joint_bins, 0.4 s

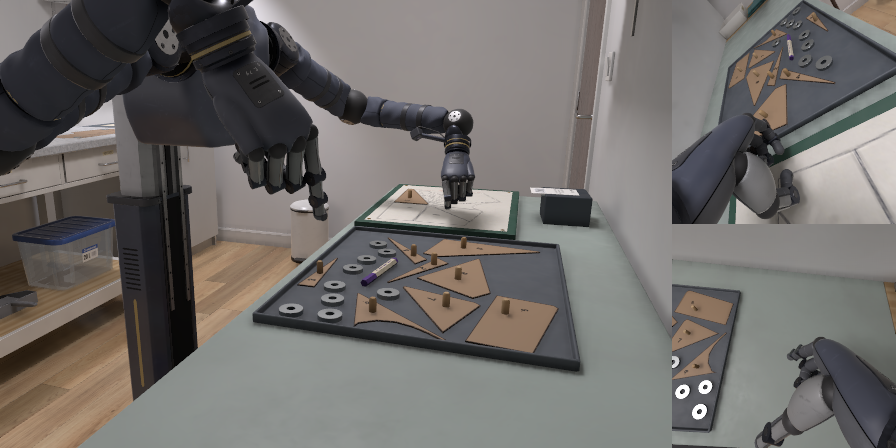R joints 10 68 19 100 84 -101 35, 426 -456 255, -26 48 -84, 88 -23 -41, 72, tips 15 -12 123, 15 106 124, 6 44 75, -10 40 66, -21 39 60. L joints 31 62 -38 88 102 -71 -72, 477 336 55, 1 -1 -100, -17 99 -1, 12, tips 17 -28 106, 18 -65 108, 6 -44 74, -10 -40 66, -22 -39 60. Torso joints 714. Base. Camera 687 -977 363, -34 90 -26, 94 35 0

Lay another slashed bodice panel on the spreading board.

128 128 128 128 128 128 128 191 128 128 128 128 128 128 128 128 128 128 128 128 128 128 128 152 90 112 128 96 126 161 31 128 128 128 128 128 128 128 128 128 128 128 128 128 128 128 128 128 128 128
